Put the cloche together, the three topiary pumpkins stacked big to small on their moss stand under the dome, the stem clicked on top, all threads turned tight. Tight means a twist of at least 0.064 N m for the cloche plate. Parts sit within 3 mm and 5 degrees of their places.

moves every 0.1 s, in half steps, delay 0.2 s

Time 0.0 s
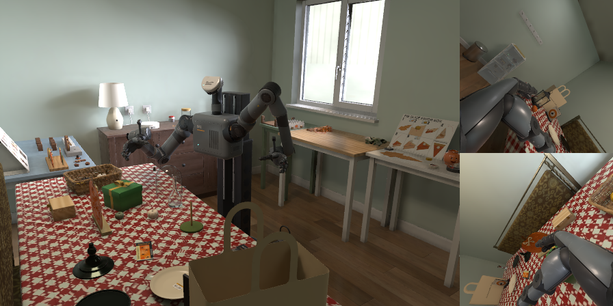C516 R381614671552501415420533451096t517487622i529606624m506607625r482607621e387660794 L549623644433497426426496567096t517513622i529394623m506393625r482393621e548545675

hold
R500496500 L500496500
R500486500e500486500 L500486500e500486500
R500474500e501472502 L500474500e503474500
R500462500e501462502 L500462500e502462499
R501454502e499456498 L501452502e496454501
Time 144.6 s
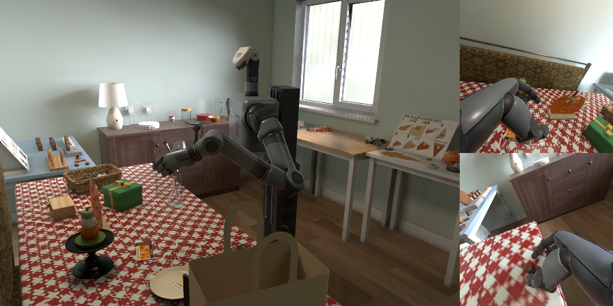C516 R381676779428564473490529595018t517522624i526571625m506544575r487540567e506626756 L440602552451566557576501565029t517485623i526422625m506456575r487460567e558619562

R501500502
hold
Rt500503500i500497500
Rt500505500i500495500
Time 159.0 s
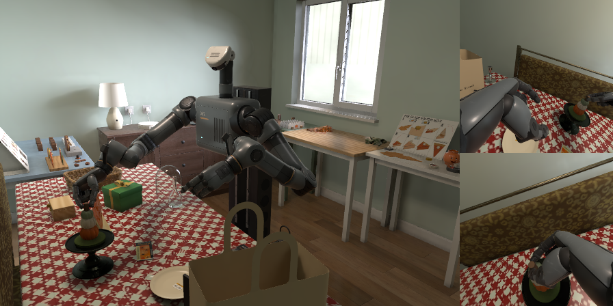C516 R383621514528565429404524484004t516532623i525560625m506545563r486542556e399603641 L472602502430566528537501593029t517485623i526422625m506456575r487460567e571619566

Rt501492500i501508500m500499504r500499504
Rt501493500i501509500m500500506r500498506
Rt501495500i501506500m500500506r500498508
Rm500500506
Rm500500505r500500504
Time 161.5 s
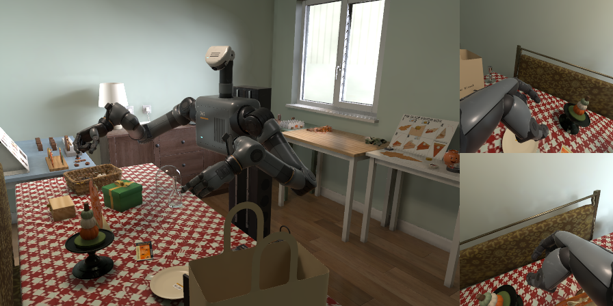C516 R362590570511563423401511494015t517524623i525568625m506544575r487540567e389600687 L472602502430565528538501593029t517485623i526422625m506456575r487460567e571619566

R466500596498506507500
R466506596498506507500e546494587
R466514591498506507500e552498579
R474534571498506507500
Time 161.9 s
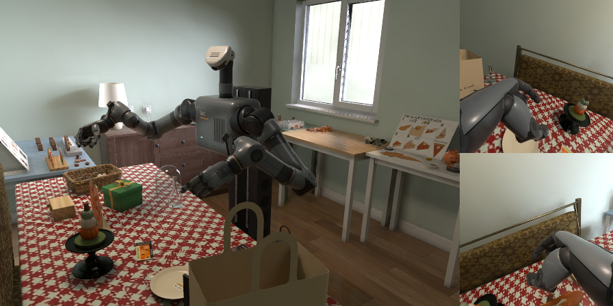C516 R354590592505562422400506498015t517524623i525568625m506544575r487540567e397599707 L472602502430565528538501593029t517485623i526422625m506456575r487460567e571619566

R483554548498506507500
R492556525498504504500
R498542507497502503500
R500524500498502501500
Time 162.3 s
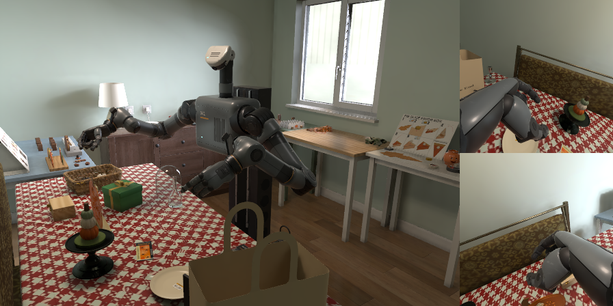C516 R349597605499561421400502502015t517524623i525568625m506544575r487540567e408602720 L472602502430565528538501593029t517485623i526422625m506456575r487460567e571619566

hold
hold
hold
B499500501
B496500506
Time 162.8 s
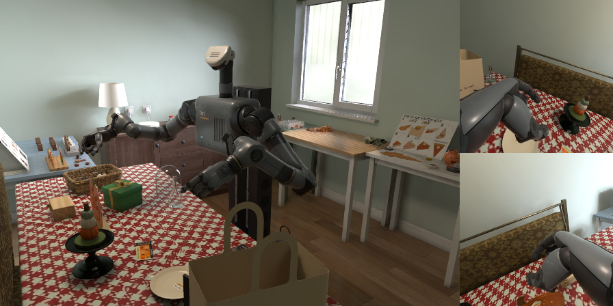C516 R348603606497560420400500504015t517524623i525568625m506544575r487540567e412605721 L472602502430566528537501593029t517485623i526422625m506456575r487460567e571619566

B491500513
B487500521
B483500527
R503498500 B478499533
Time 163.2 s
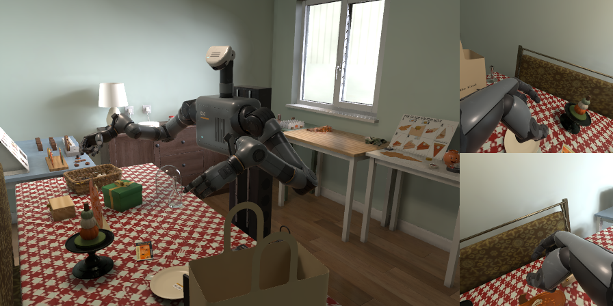C516 R350603604499560420400501502015t517524623i525568625m506544575r487540567e412605720 L475602502429566527536501593029t517485623i526422625m506456575r487460567e574619569

R502500499 L503500500 B473499539
B470499544
B466498549
R501498502 B463498555
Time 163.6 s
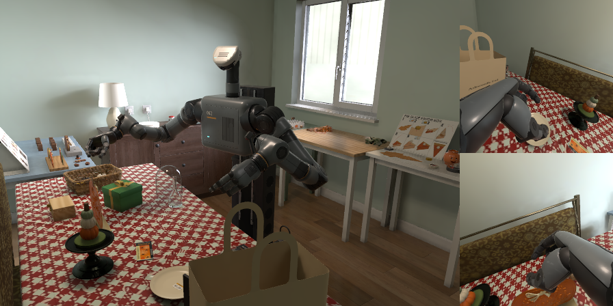C516 R362603596507560420400501492015t517524623i525568625m506544575r487540567e412605717 L496602507427566520527501596029t517485623i526422625m506456575r487460567e588619582

B459498559
L501498502 B456497563
B453497569
R501498502 L503498503 B451497572
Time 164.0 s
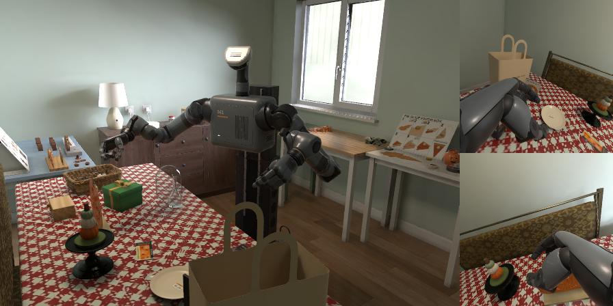C516 R383603585520560422403501476015t517524623i525568625m506544575r487540567e413606713 L530602519425566508511501599029t517485623i526422625m506456575r487460567e608619609

B449496573
B447496578
R500500500500498500500 B445496580
B444496580
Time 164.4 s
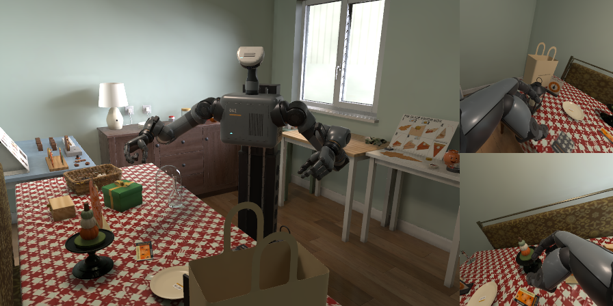C516 R414603576536560429411500455015t517524623i525568625m506544575r487540567e414606707 L572602544425565491489501599029t517485623i526422625m506456575r487460567e628619649

B443495582
B442495584
B442495583
B443495581
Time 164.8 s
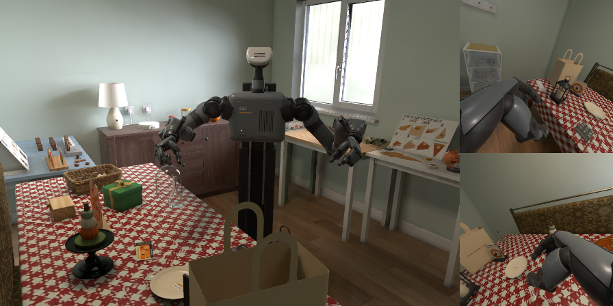C516 R451603574553560440425500434015t517524623i525568625m506544575r487540567e418605701 L612602583430565473464501593029t517485623i526422625m506456575r487460567e640619698

B443495581
B445495579
B446496576
B447496575
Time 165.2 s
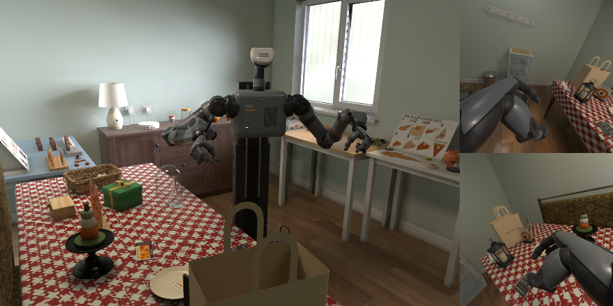C516 R488603583567560456445500417015t517524623i525568625m506544575r487540567e424605697 L641602632439565455441501581029t517485623i526422625m506456575r487460567e639619751

B450496572
R497502500 B452496571
B455496566
B458497560
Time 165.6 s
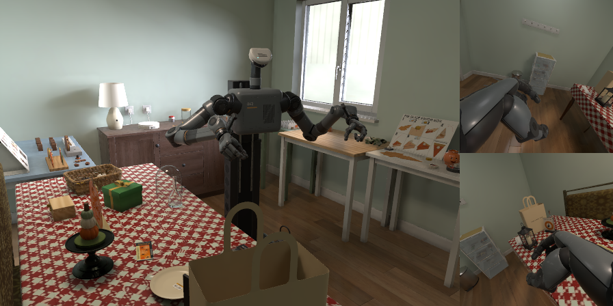C516 R518603598575560473465500406015t517524623i525568625m506544575r487540567e429605694 L656602682451565442424501565029t517485623i526422625m506456575r487460567e626619797

B461497554
B464497550
R497500497 B468498545
R499500498 L500500497 B472498537
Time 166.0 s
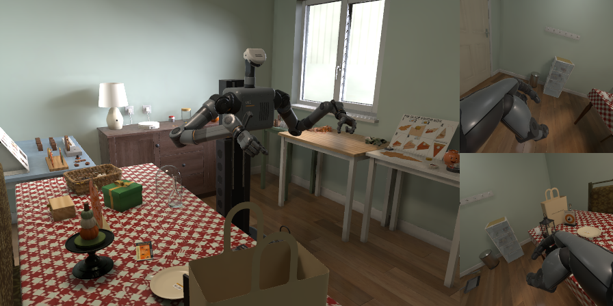C516 R540603616579560488484500401015t517524623i525568625m506544575r487540567e434605693 L659602725463565434413501549029t517485623i526422625m506456575r487460567e607619831

B476498531
B481499526
R500500497500502500500 B485499518
R500502497 B489499514
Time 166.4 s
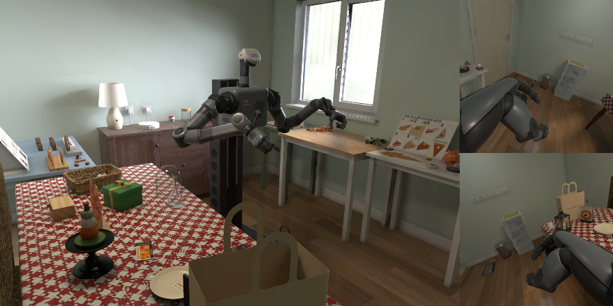C516 R553603630580560498498500400015t517524623i525568625m506544575r487540567e438605693 L656602754473565429407501537029t517485623i526422625m506456575r487460567e591619853

R499502498 L500500497 B493499509
hold
B500499497
L500502497 B501499490
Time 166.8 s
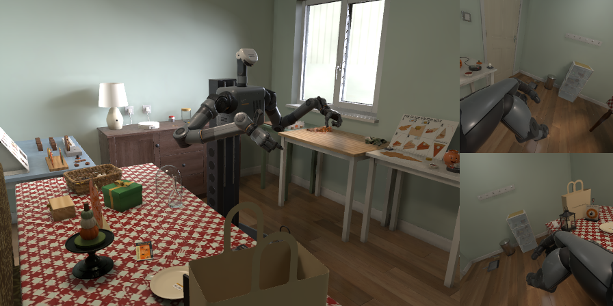C516 R556603636580560501501500400015t517524623i525568625m506544575r487540567e438606693 L654602764476565428406501533029t517485623i526422625m506456575r487460567e585619860

B501499482
B500499473
R497498500 L499498498 B500499465
B500499458
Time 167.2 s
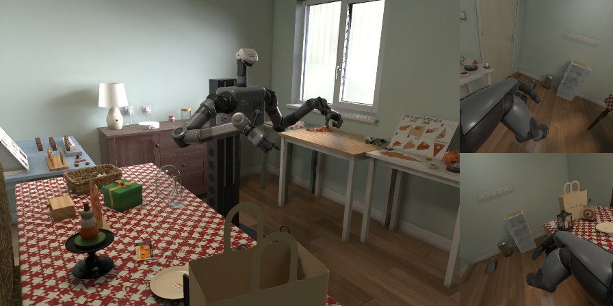C516 R551603634580560499498500400015t517524623i525568625m506544575r487540567e436606696 L653602759473565429407501536029t517485623i526422625m506456575r487460567e587619858

R497500500 B500499451
L500500497 B499499445
R497500500 B499499439
B500499434
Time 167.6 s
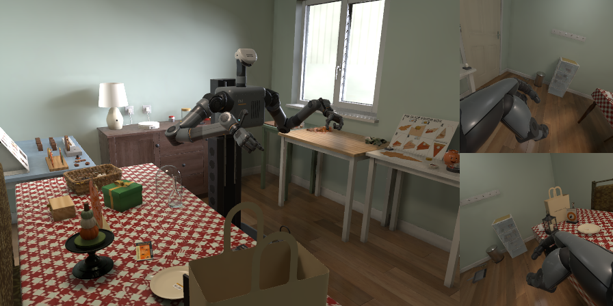C516 R531603630579560489486500401015t517524623i525568625m506544575r487540567e424605705 L648602741465565433412501547029t517485623i526422625m506456575r487460567e595619847

B500499429
B499499425
L499500498 B499499422
B499499420
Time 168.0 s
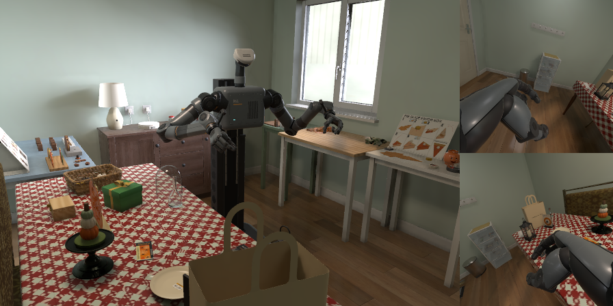C516 R499603628575560473466500406015t517524623i525568625m506544575r487540567e409605724 L636602714452565441423501564029t517485623i526422625m506456575r487460567e605619828

R498500501 B499499417
B499499416
B499499417
B499499419
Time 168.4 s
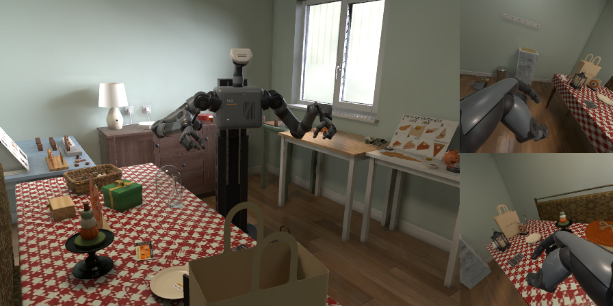C516 R460603635567560456445500417015t517524623i525568625m506544575r487540567e396605749 L614602685440565455440501580029t517485623i526422625m506456575r487460567e611619804

B499498419
B499498421
B499498425
B499498428
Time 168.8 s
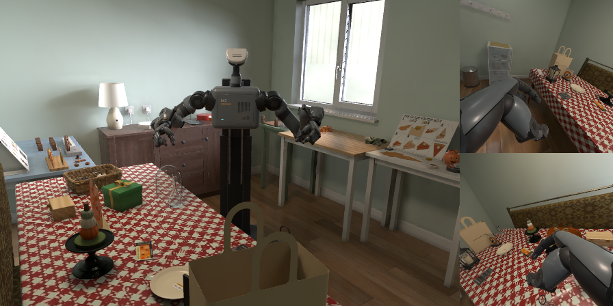C516 R423603651554560441426500433015t517524623i525568625m506544575r487540567e390605778 L584602662430566471462501593029t517485623i526422625m506456575r487460567e612619777

B499498432
L501500502 B499498438
B499498443
R502500499 B499498450
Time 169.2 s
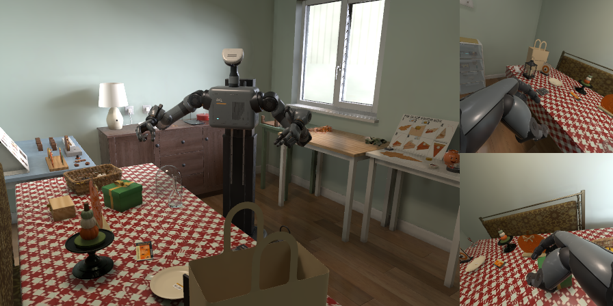C516 R395603673539560430413500451015t517524623i525568625m506544575r487540567e390605804 L554602648426566487484501599029t517485623i526422625m506456575r487460567e606619754

B499498456
R502498499 B499498464
L503500500 B498498471
R502500499 B498498479
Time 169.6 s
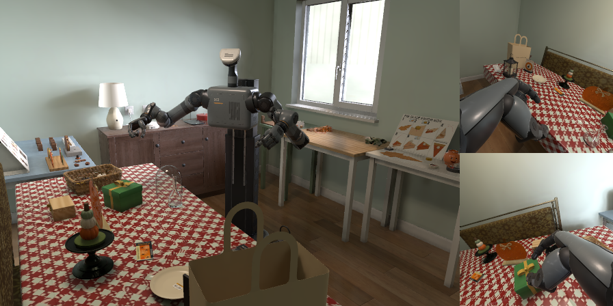C516 R378603692528560425406500465015t517524623i525568625m506544575r487540567e394605822 L531602642425566499500501600029t517485623i526422625m506456575r487460567e600619739

B498498485
R503500497 L503500500
hold
hold
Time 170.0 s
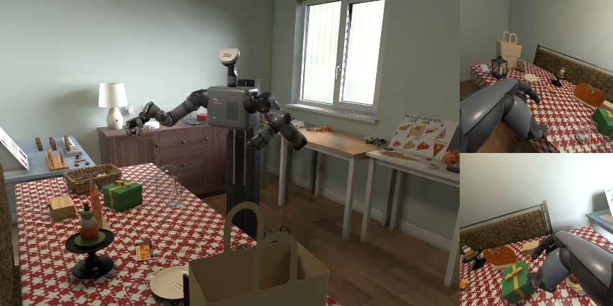C516 R372603701523560423404500472015t517524623i525568625m506544575r487540567e397606830 L521602641425566504507501600029t517485623i526422625m506456575r487460567e596619733

hold
hold
hold
hold
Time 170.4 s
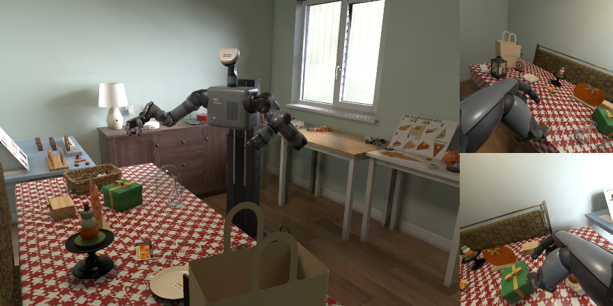C516 R372603701522560423404500472015t517524623i525568625m506544575r487540567e397606830 L522602641425565505507501600029t517485623i526422625m506456575r487460567e596619733

Ri500502500 B500500500
Rt499488502i501515500m500503509r500500503
Rt499468500i503534496m500521530r500506523
Rt500453493i505549488m500558539r497539546
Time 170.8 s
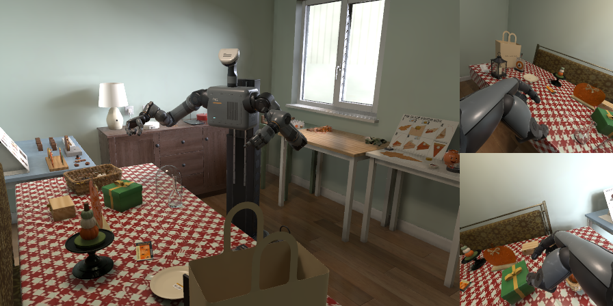C516 R372603701522560423404500472015t517524623i525569625m506544575r487540567e397606830 L521602641425565505507501600029t517485623i526422625m506456575r487460567e596619733

Rt501453484i505544484m500581523r494576539
Rt501467483m500565505r493579517
Rt500482487i502515490
Rm500513494
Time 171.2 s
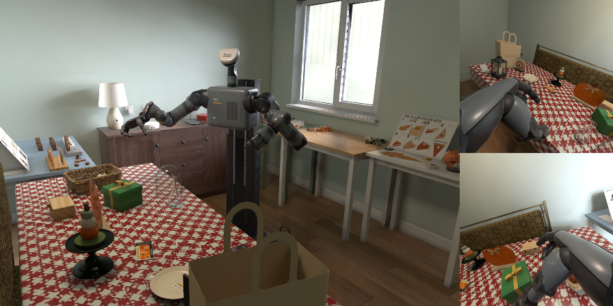C516 R372603701522560423404500472096t517481619i530615616m506593616r485572612e397606830 L522602641425565504507501600029t517485623i526422625m506456575r487460567e596619733

Rr499511494
Lt500501500i500499500
Rm500502499 Lt499509501i501488499m500498507r500500502
Rm500501500 Lt499526499i503470494m500484526r500496520
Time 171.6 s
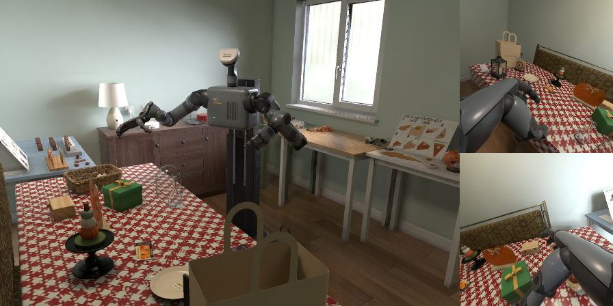C516 R372603701522560423404500472096t517464607i532630606m506629608r480625607e397606830 L522602641425566504507501600029t517485623i526422625m506456575r487460567e596619733

Lt500541491i504459488m500446539r498466545
Lt501541483i504463485m500423527r494429542
Lt501528484i503476487m500427506r493414517
Li501487491m500457492
